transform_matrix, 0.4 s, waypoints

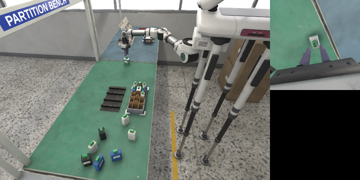R 840 -289 128, 0 -1 -100, -15 -99 1, 31. Base. Camera 320 1067 852, 24 -73 -64, -96 -29 -2
matrix: 0.989 -0.148 -0.002 0.840 -0.148 -0.989 -0.009 -0.289 0.000 0.009 -1.000 0.128; gripper: 0.031
base: 0.000 0.000 0.000

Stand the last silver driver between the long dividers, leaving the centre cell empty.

matrix: 0.991 -0.136 -0.003 0.843 -0.136 -0.991 -0.008 -0.289 -0.002 0.008 -1.000 0.094
